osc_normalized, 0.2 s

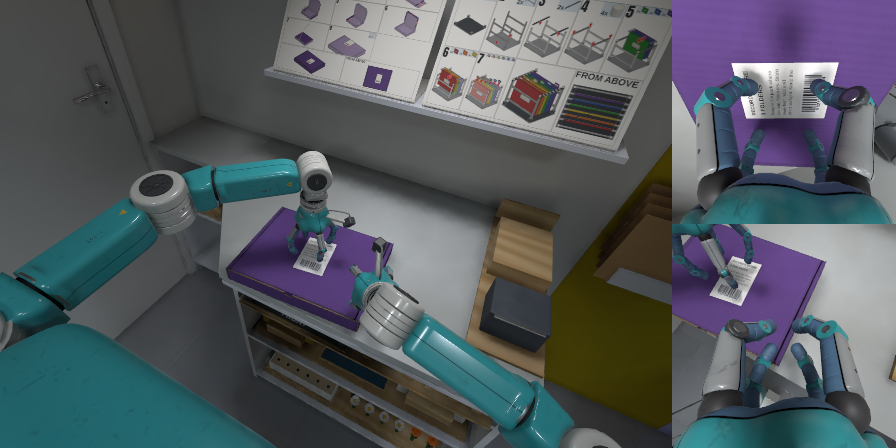R 495 -120 140, 67 37 -65, -7 -84 -54, 28, tips 0 -20 123, 21 0 124, 0 21 123, -21 0 123. L 586 62 77, 0 0 -100, -60 -80 0, 76, tips 0 45 123, 44 0 123, 0 -45 123, -45 0 123. Base. Camera 73 -230 678, 68 31 -67, 46 -89 6

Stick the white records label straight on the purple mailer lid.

[0.000, 0.000, 0.000, 0.000, 0.000, 0.000, 0.56, 0.000, 0.000, 0.000, 0.000, 0.000, 0.000, 0.000, 0.000, 0.000, 0.000, 0.000, 0.000, 0.009, -0.028, -0.105, -0.006, 0.002, 0.004, -0.21, 0.000, 0.000, 0.000, 0.000, 0.000, 0.000, 0.000, 0.000, 0.000, 0.000, 0.000, 0.000, 0.000, 0.000, 0.000]
